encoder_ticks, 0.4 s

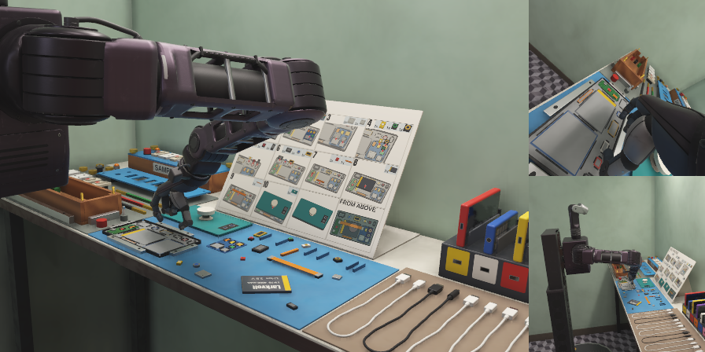R joints 86 17 -114 97 93 -29 -15, 419 98 25, 0 0 -100, -1 100 0, 34, tips 13 7 93, 13 72 94, 6 36 62, -8 33 56, -18 33 50. Torso joints 638. Base. Camera -247 -711 387, 74 63 -24, 65 -76 3
3030,2244,749,3152,3106,1717,1872,34,13,7,93,13,72,94,6,36,62,-8,33,56,-18,33,50,638,0,0,2048

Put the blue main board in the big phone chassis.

2994,2389,800,3120,3254,1645,1605,35,13,7,93,13,72,94,5,36,62,-8,33,56,-18,33,50,640,0,0,2048
